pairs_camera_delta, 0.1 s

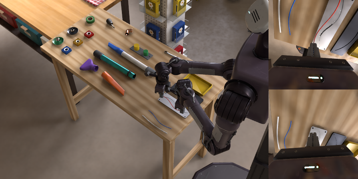R 154 31 2019, 5 64 77, 35 -73 58, 1. L 259 115 1944, 6 64 77, 47 -70 54, 1. Base. Camera 2487, -5 -64 -77

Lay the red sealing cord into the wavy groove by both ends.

R: position x=+15 y=-8 z=+8 rotation rx=-0.2 ry=-0.9 rz=-1.2 grip=-1 | L: position x=+11 y=-8 z=+8 rotation rx=-0.3 ry=-4.3 rz=-4.8 grip=-1 | base forward=+0 left=+0 turn_left=+0.0
